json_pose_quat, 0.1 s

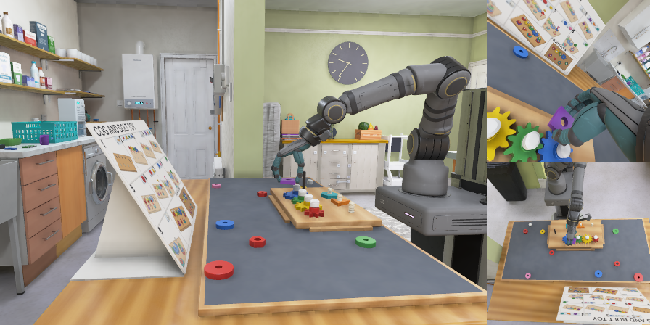R 545 123 93, 1 0 -100, 94 -35 1, 35, tips 13 15 104, 17 62 105, 3 62 105. Base. Camera 753 986 265, -10 -98 -14, -100 10 1
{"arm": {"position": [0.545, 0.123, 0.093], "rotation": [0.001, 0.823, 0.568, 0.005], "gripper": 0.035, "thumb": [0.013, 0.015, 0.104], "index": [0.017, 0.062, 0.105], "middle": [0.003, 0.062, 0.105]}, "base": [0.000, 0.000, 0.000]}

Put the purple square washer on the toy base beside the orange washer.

{"arm": {"position": [0.503, 0.166, 0.094], "rotation": [-0.002, 0.797, 0.604, 0.002], "gripper": 0.020, "thumb": [0.014, 0.027, 0.102], "index": [0.017, 0.053, 0.103], "middle": [0.004, 0.058, 0.104]}}
